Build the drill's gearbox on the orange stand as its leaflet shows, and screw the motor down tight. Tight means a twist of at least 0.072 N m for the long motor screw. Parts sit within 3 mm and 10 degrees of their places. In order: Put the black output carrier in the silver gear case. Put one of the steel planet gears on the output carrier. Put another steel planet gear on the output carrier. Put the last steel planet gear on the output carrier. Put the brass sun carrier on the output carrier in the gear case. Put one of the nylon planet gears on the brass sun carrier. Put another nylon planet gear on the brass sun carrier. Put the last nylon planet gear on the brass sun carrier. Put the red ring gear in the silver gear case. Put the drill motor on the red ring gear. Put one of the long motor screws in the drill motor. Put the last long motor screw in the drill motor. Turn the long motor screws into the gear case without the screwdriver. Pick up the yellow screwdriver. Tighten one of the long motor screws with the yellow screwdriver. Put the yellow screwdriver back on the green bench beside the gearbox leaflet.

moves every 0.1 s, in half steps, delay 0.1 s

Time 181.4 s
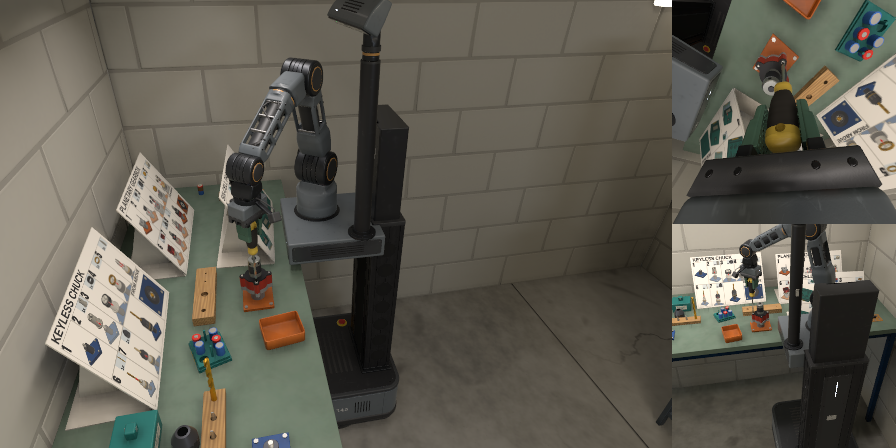C532 R445667498496600502451500413032e477582568

R500448502500498500500
R502468504498486496500
R507484508498472494500
R511494517497456490500
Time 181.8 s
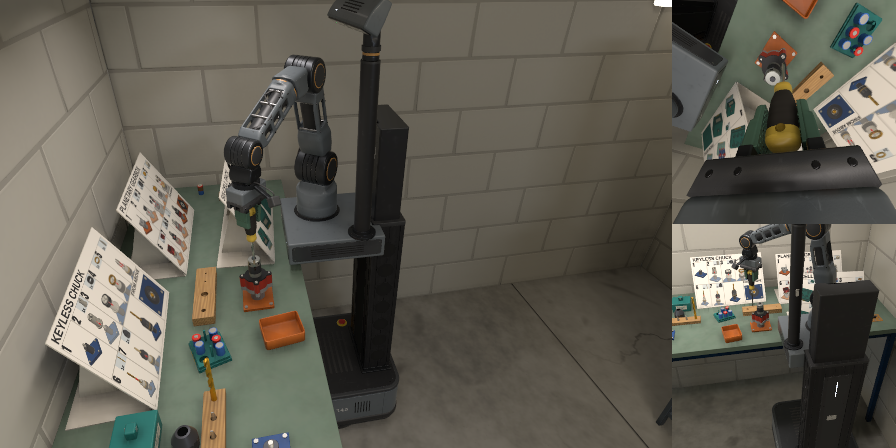C532 R445659498497600501455500411032e479581571

R514494523497442486500
R510494529497434486500
R507492536499430488500
R501492538499428492500
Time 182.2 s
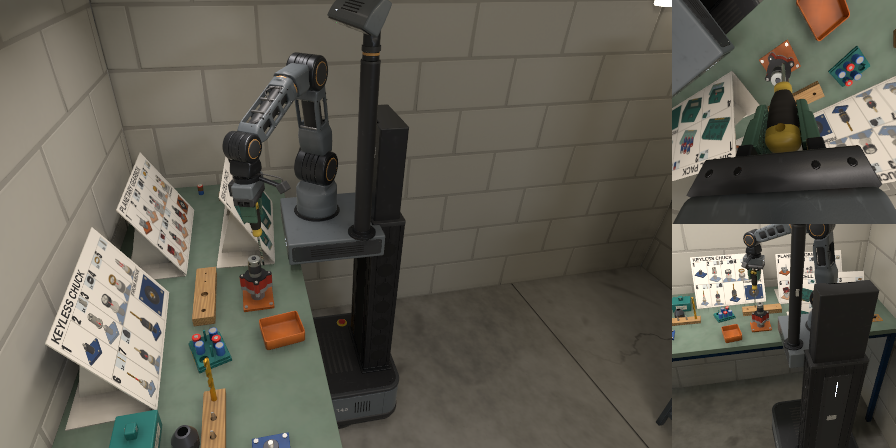C532 R447658502505600500491500400032e480580575

R495492538500428496500
R487492537500428502500
R482492533498428506500
R480494528496430506500
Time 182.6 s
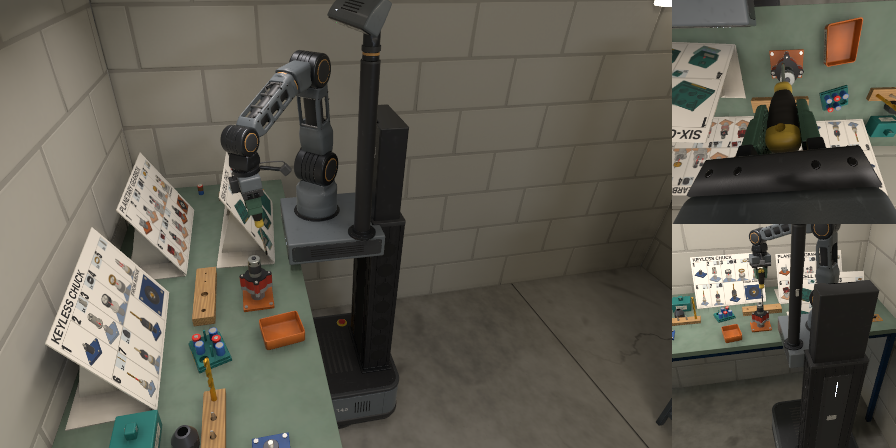C532 R446656510507600503542499409032e482580580

R479496522495434508500
R481496515493442509500
R485496511492452507500
R488508505492466505500
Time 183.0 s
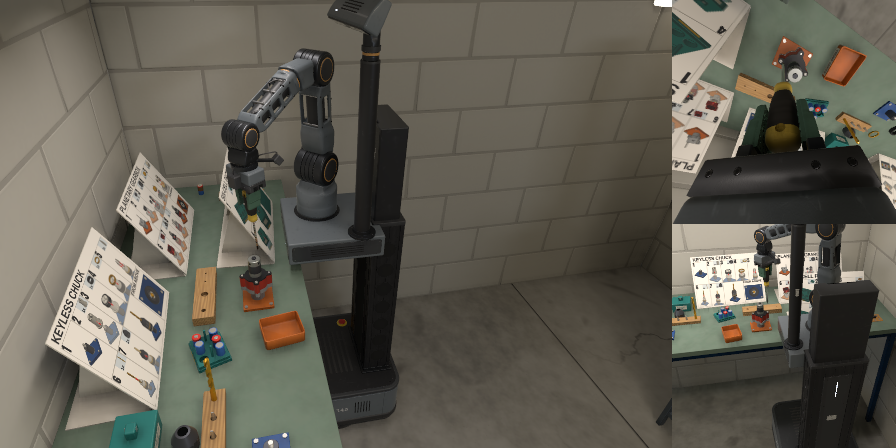C532 R442655515500600500581500441032e484579585

R492528503494478502500
R496546500498490502500
R498554500
R500546500
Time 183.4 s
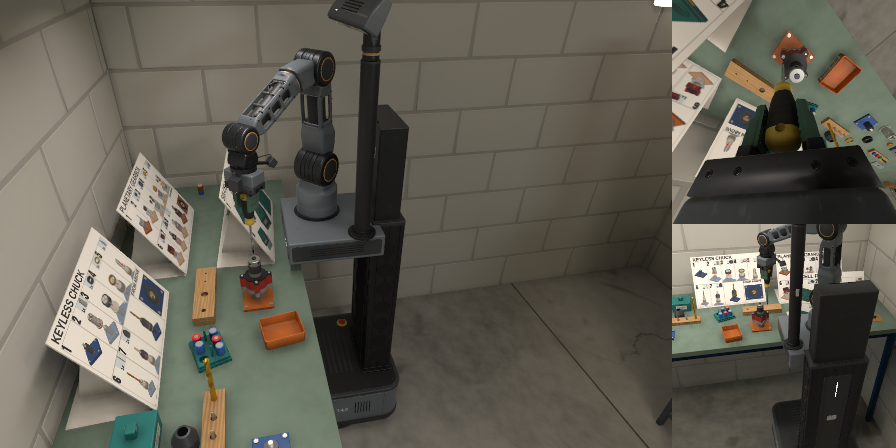C532 R440660516499600497588500453032e484579584

R500530500
R500514502
R500504500
hold
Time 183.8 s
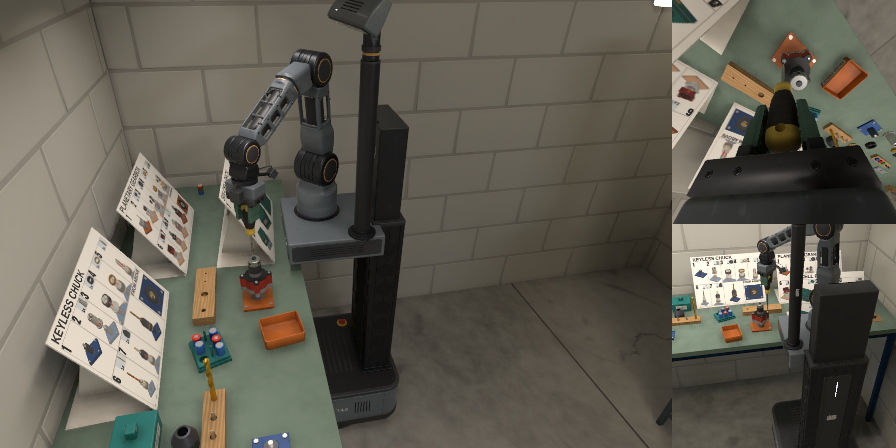C532 R440667516498600497588500453032e482579581

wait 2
R500500500
R502502498
R502506498
R502508498
R500506500
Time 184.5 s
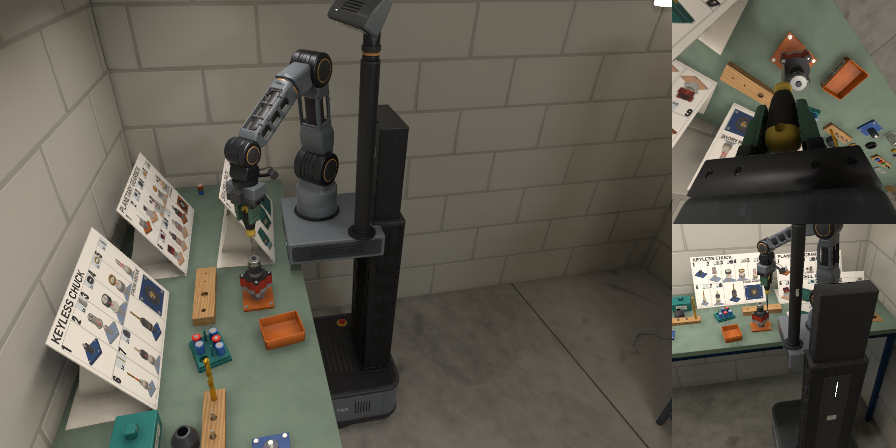C532 R441668515498600497588500453032e482580581

R500506500
R500506500498508500500
R500508500500522500500
R500506500500534500500
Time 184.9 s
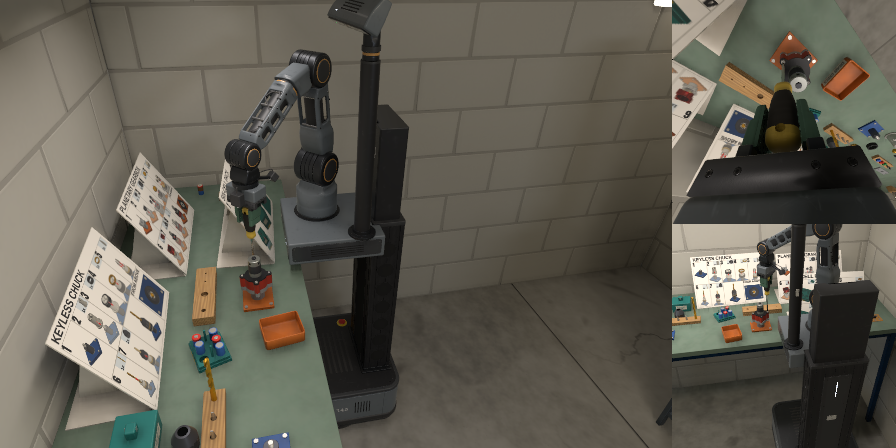C532 R441670515498600497588500452032e482580580

R498506500500540500500
R498506500498540500500
R500506500498540500500
R500504500498540500500
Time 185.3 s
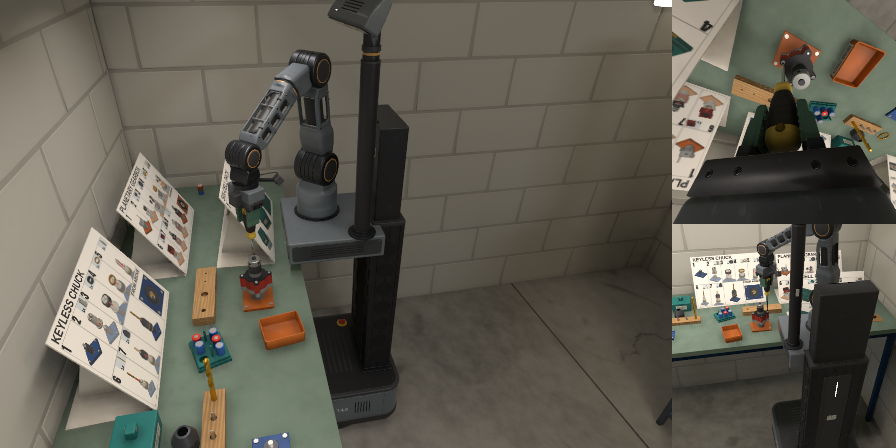C532 R440670515497600498572500431032e481580580

R500504500500540500500
R500506500498540500500
R500506500498540500500
R500506500498540498500
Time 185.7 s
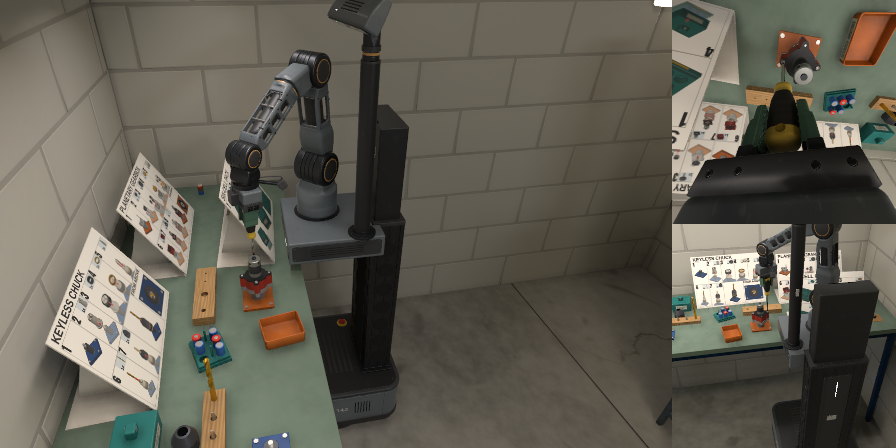C532 R440670516496600499549501413032e481580580

R500504500500540498500
R500504500498540498500
R502506500498540500500
R502506500498540500500
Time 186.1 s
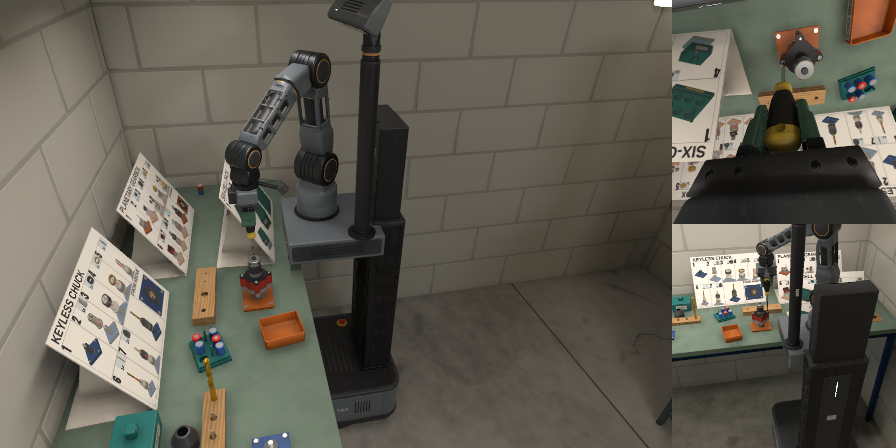C532 R440670516496600500523501403032e481580580

R500506500498540498500
R500504500498540498500
R500504500498540498500
R502504500498540500500
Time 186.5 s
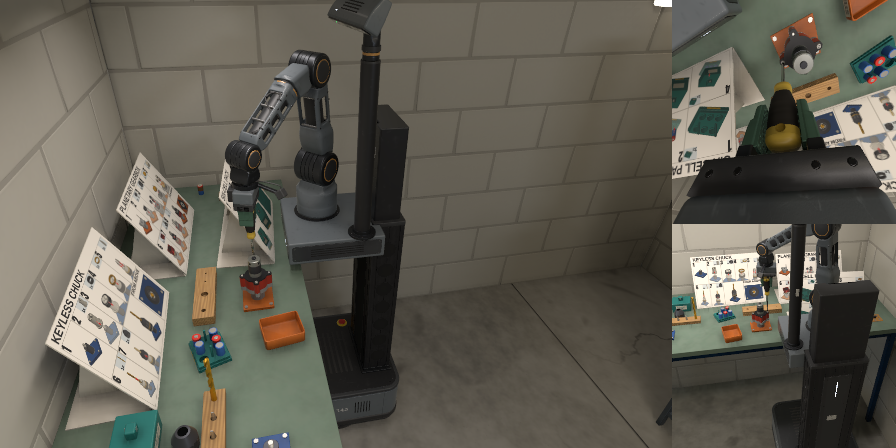C532 R440670516496600501491501400032e481580579

R502504500498540500500
R502504500498540500500
R500506498498540498500
R500506498498540498500
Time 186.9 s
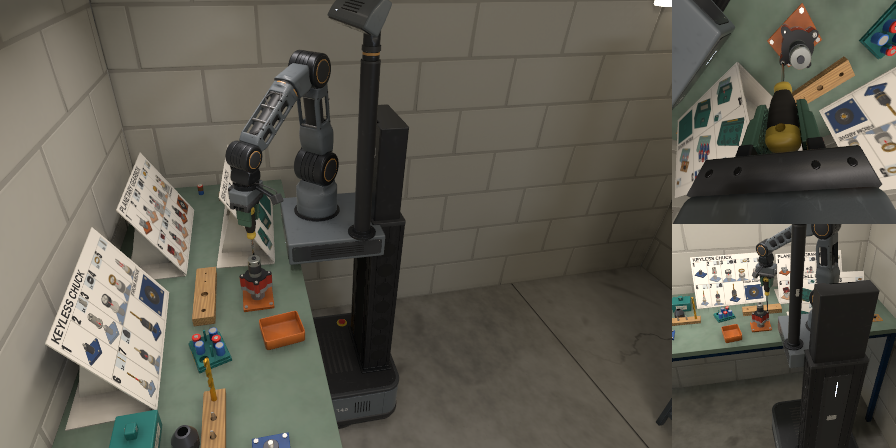C532 R440670516496600502466500406032e481580579

R500504500498540498500
R502504500498536500500
R502506498498526500500
R500506498498518498500
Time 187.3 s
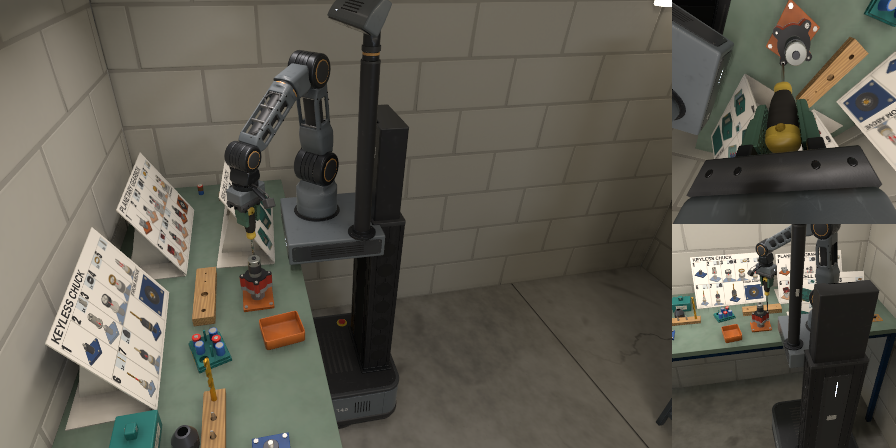C532 R440670517497600503441500419032e481580579

R500504498498514498500
R500504500498514500500
R500506500498514500500
R500506500498514500500
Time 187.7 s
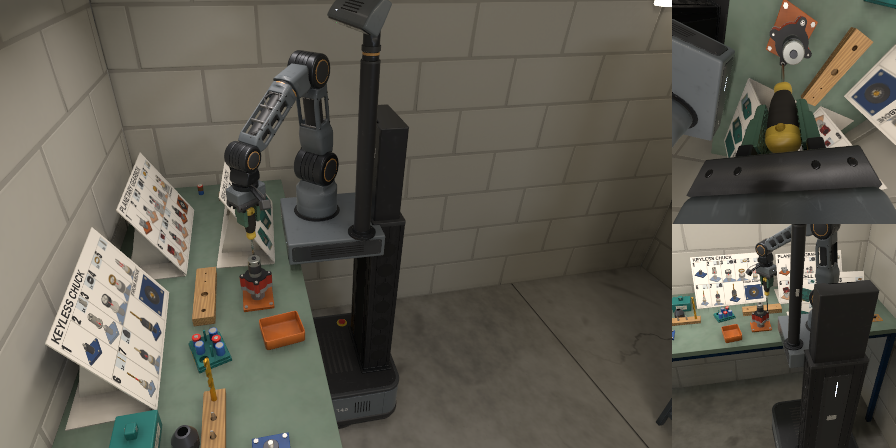C532 R440670517497600503434501425032e481580579

R500504498498514500500
R500504498498516500500
R500506498498516500500
R500506498498514500500
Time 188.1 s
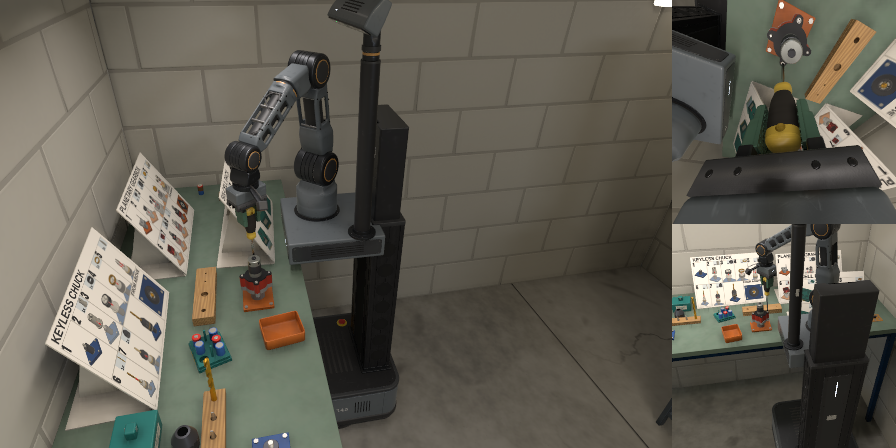C532 R441670517497600503427500431032e481580579

R500504498498514500500
R500500500500498500500
hold
hold
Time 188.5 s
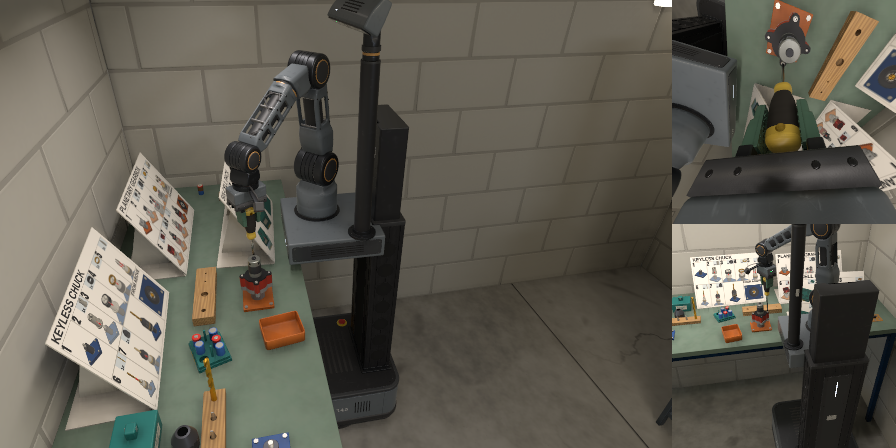C532 R441670517497600504425501434032e481580579

hold
hold
R500478500
R500456500
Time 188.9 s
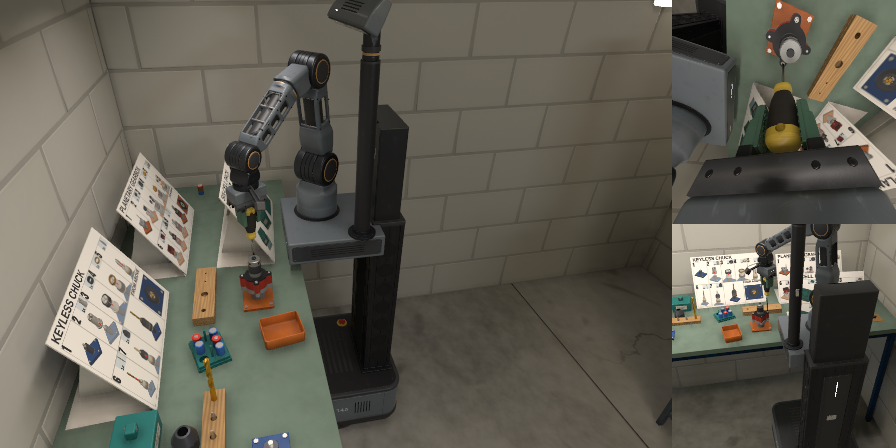C532 R441670517497600504425500434032e481580579

R500444500
R496450502
R477468510502502502500
R453486519504502504500
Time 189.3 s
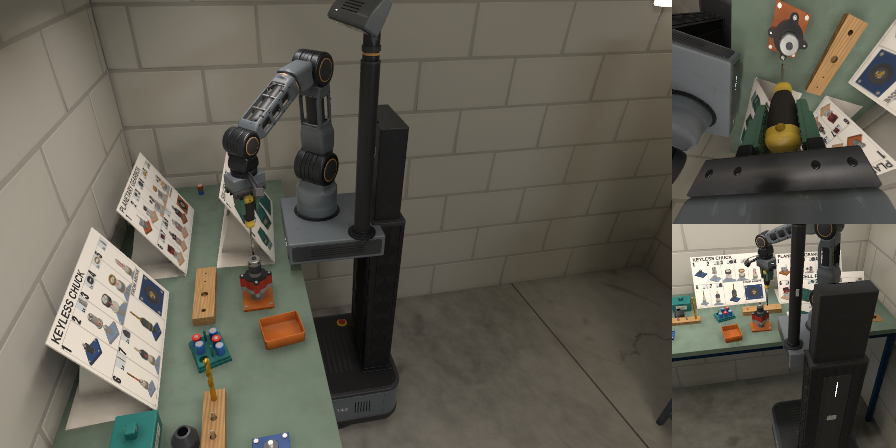C532 R440660517497600503425500434032e483579583

R422498532506504506500
R401500539509506507500
R389500550511508509500
R386500560511508509500
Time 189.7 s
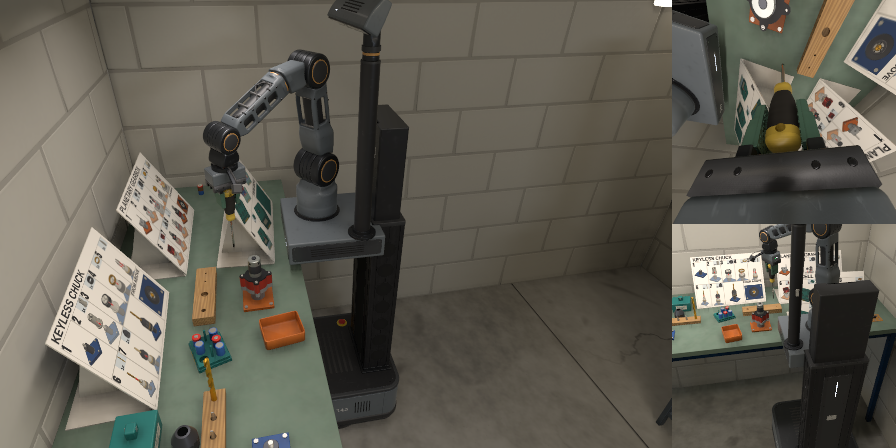C532 R420659525493599510422501437032e478580579

R391502574513508511500
R400504585515510513500
R417508600517512513500
R432512613517514513500
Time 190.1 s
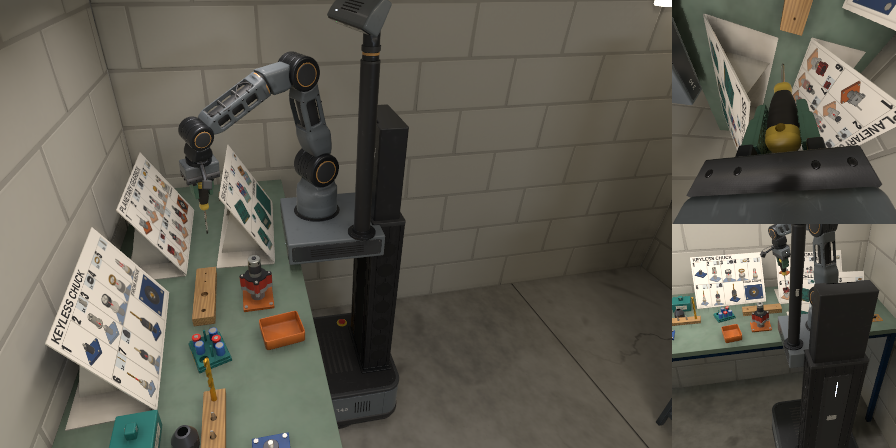C532 R401660539487598518418500442032e473581577

R449516622517516511500
R457516625519516511500
R465518625519514511500
R467518629519514511500
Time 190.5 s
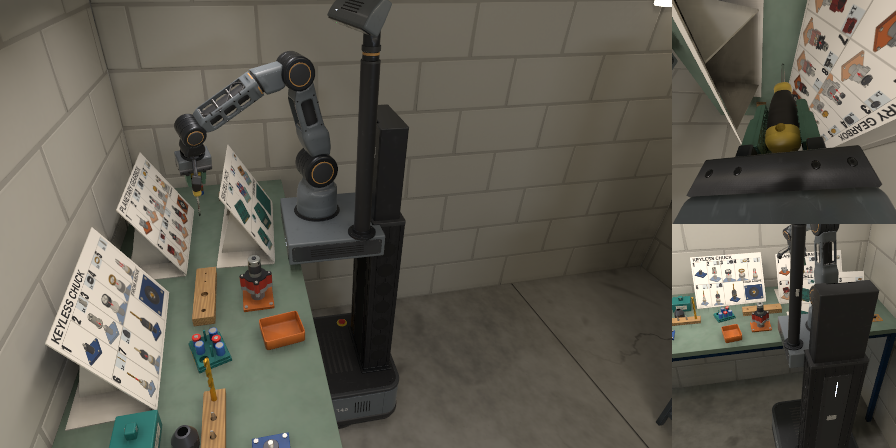C532 R390663568483593533412501452032e470581580

R467518629519516509500
R467518627519516509500
R467522627517516509500
R469524627517514507500
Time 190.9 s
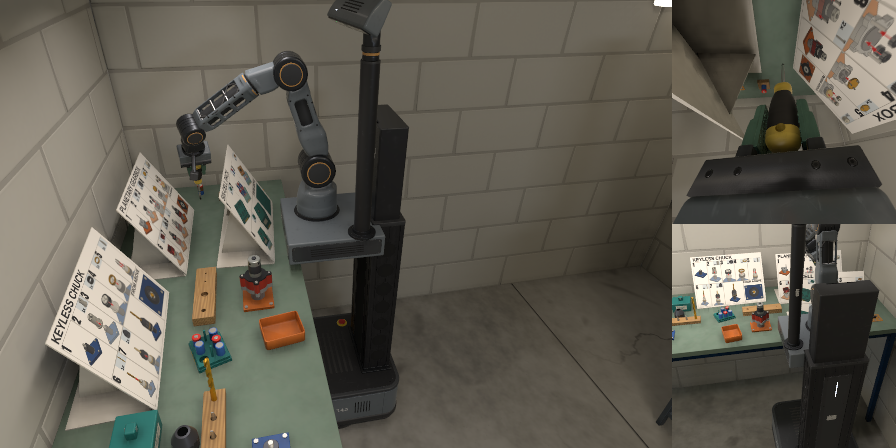C532 R383667591482588544408500461032e467582582

R469528627514514505500
R469534623512514505500
R470544616510514503500
R474554614508514501500
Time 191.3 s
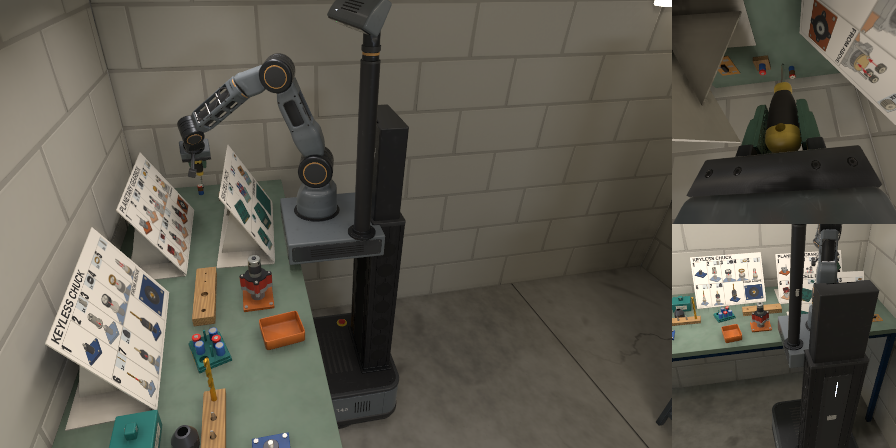C532 R377673616484583553404500471032e457584586

R477564598504512502500
R482570578500508502500
R487568545500504502500
R493566521
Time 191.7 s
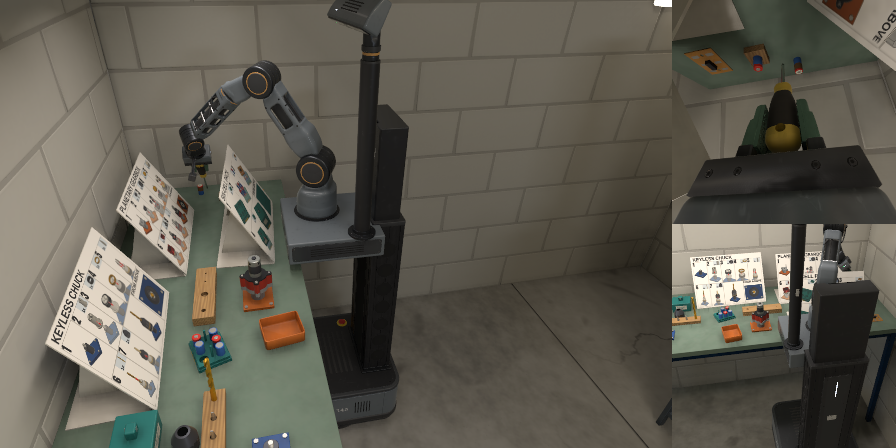C532 R372689636488582556402500479032e442593595

R498550504
R500534500
R500514498
R500504498
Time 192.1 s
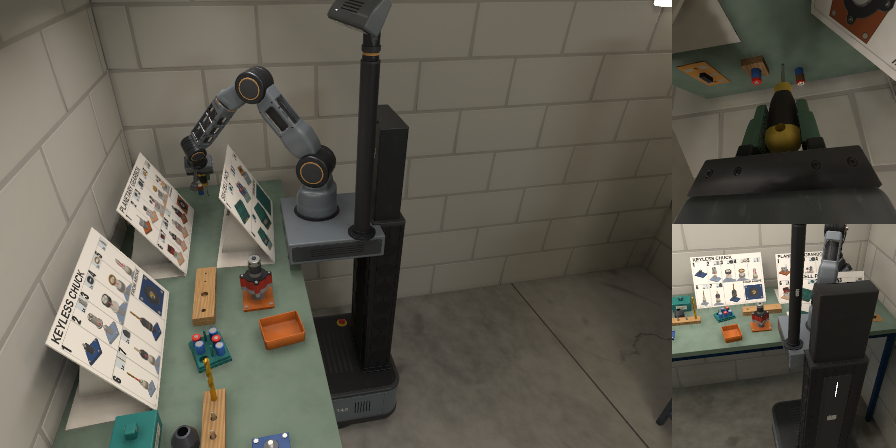C532 R372696637488582556402500479032e438596596

hold
R500500500
R500502500
R500508500
R500516500498500500500
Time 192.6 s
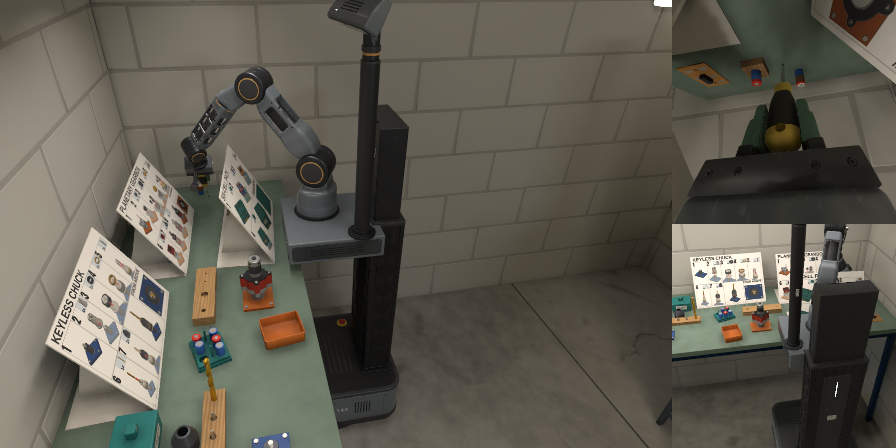C532 R372697636488582556402500479032e437596596

R502518496494500498500
R501516492490500497500
R503514486486500497500
R505518482482500495500
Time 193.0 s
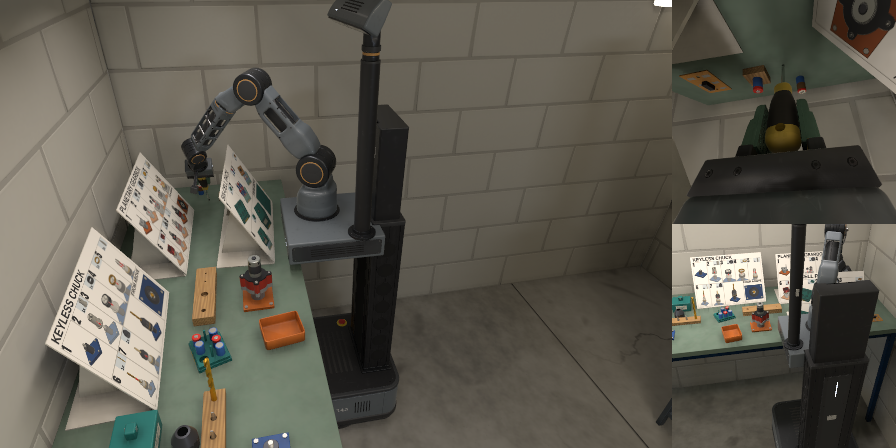C532 R372700635489584553402500479032e436597596

R505520480478500496500
R505522480478500496500
R505524480478500496500
R505524480478500496500
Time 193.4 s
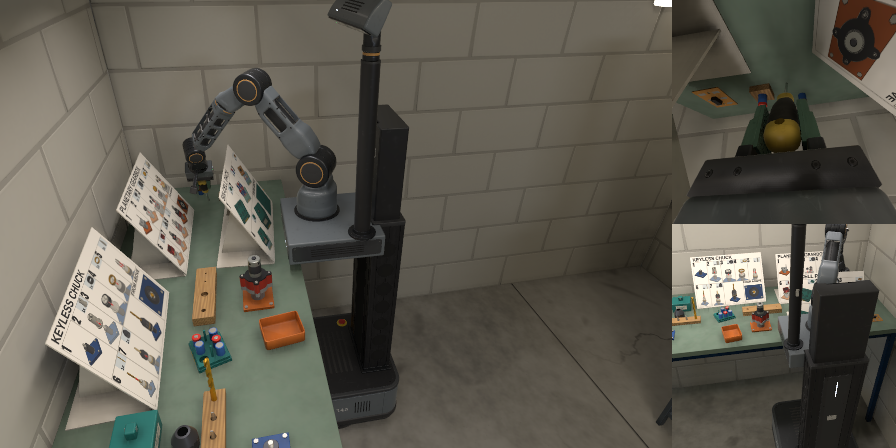C532 R373703631492591541402500479032e436597597

R505524480478500496500
R504524478478500496500
R504528478478500496500
R504530478480500495500
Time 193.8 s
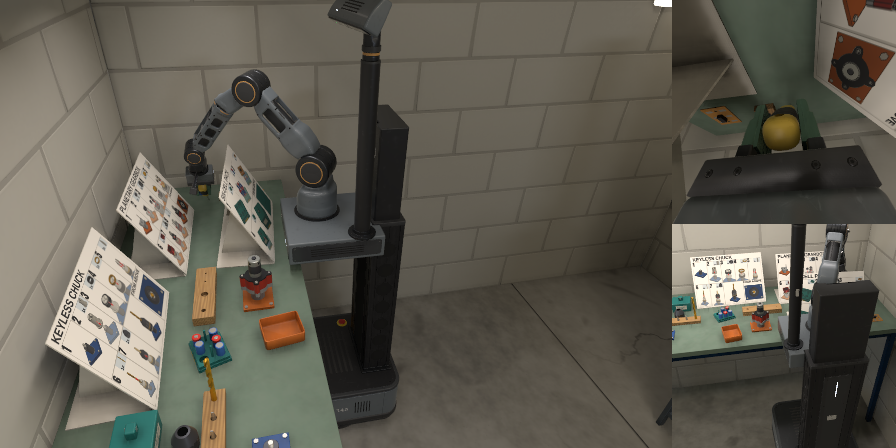C532 R374708627494596527402500479031e435599599

R506534475478500496500
R506538475478500496500
R506544475478500496500
R504550476478500496500
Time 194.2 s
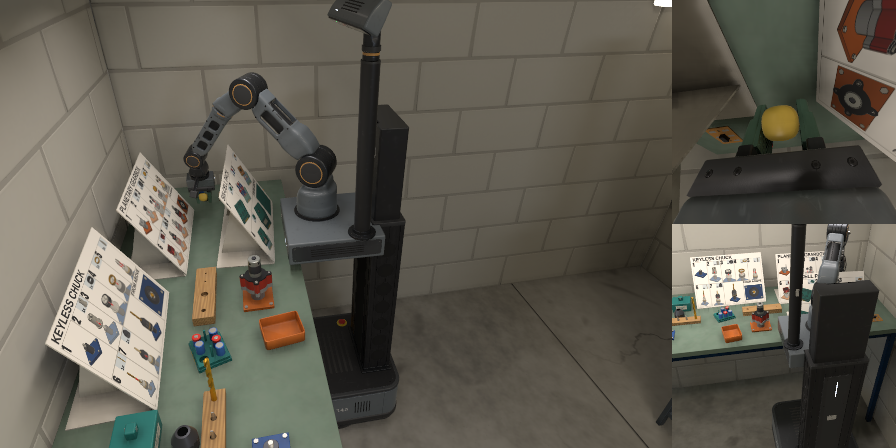C532 R375716621498599513402500479031e431603600

R504554478480500495500
R503554482484498497500
R503544488488500497500
R501532492492500499500
